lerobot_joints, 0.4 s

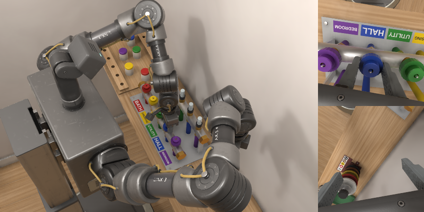R joints 154 43 -131 122 -75 41 -153, 405 -335 387, 0 0 -100, 76 65 0, 110. L joints 116 -10 -125 115 -45 8 -161, 385 -4 119, 0 0 -100, 19 98 0, 40. Torso joints 736. Base. Camera -54 -722 1422, 28 51 -81, 87 -50 -1
{"right_j1.pos": 154.5, "right_j2.pos": 42.6, "right_j3.pos": -130.7, "right_j4.pos": 121.6, "right_j5.pos": -75.2, "right_j6.pos": 41.4, "right_j7.pos": -152.6, "right_grip.pos": 100, "left_j1.pos": 115.6, "left_j2.pos": -10.0, "left_j3.pos": -125.3, "left_j4.pos": 114.8, "left_j5.pos": -44.5, "left_j6.pos": 8.2, "left_j7.pos": -160.8, "left_grip.pos": 37, "t1.pos": 735.8, "forward.pos": 0.0, "left.pos": 0.0, "turn_left.pos": 0.0}

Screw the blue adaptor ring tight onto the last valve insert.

{"right_j1.pos": 154.5, "right_j2.pos": 42.6, "right_j3.pos": -130.7, "right_j4.pos": 121.6, "right_j5.pos": -75.2, "right_j6.pos": 41.4, "right_j7.pos": -152.6, "right_grip.pos": 100, "left_j1.pos": 115.4, "left_j2.pos": -9.6, "left_j3.pos": -125.2, "left_j4.pos": 115.0, "left_j5.pos": -44.3, "left_j6.pos": 7.8, "left_j7.pos": -161.0, "left_grip.pos": 50, "t1.pos": 735.8, "forward.pos": 0.0, "left.pos": 0.0, "turn_left.pos": 0.0}
